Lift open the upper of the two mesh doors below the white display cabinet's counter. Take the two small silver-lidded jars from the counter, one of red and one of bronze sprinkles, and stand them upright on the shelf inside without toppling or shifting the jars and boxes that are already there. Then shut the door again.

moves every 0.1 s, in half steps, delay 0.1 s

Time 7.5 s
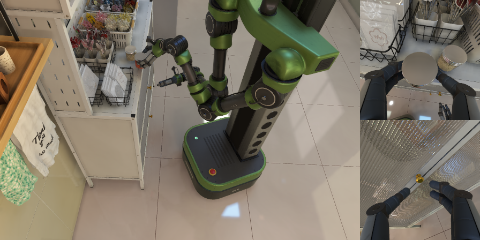C553 R487818563408539492521564574039t500471645i512527647m488527647e567770507 L466727515423564497495499600048t500532645i512468647m488466646e554754464

L562528367501506496500
L555538360503506497500
L549546355501506499500
L545550354
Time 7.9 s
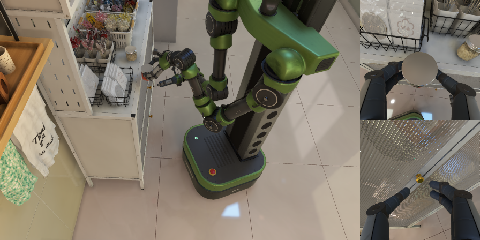C553 R487818563408539492521564574039t500471645i512527647m488527647e567770507 L475731496425566500499498600048t500532645i512468647m488466646e560762452

L541554355500504497500
L538554355
L537556357501502499500
L537558357
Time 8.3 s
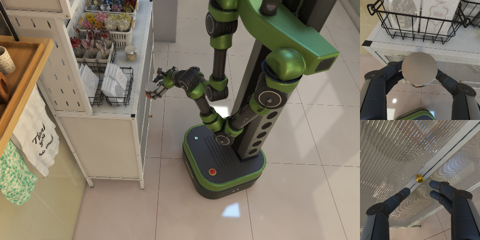C553 R487818563408539492521564574039t500471645i512527647m488527647e567770507 L481739474425566502501498600048t500532645i512468647m488466646e571769438

L538558358
L540558360501500501500
L542556362
L548554362501498501500
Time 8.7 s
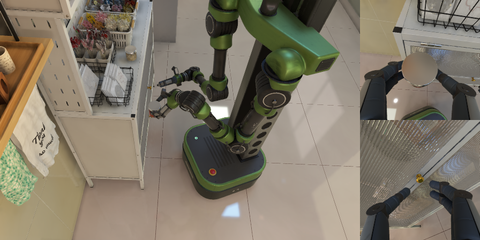C553 R487818563408539492521564574039t500471645i512527647m488527647e567770507 L486748452425566504502497600048t500532645i512468647m488466646e586773429

L552554363502496504500
L557552365502494504500
L561550366503494506500
L568548367502492507500
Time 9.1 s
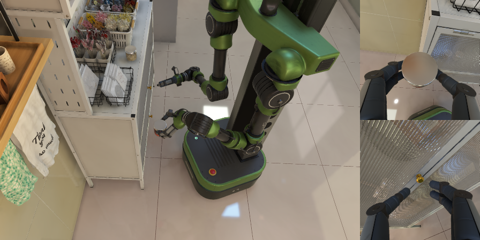C553 R487818563408539492521564574039t500471645i512527647m488527647e567770507 L494757431424565504501496600048t500532645i512468647m488466646e601773428

L574546370502492507500
L580546372503490508500
L581546376503488511500
L583548381503486511500
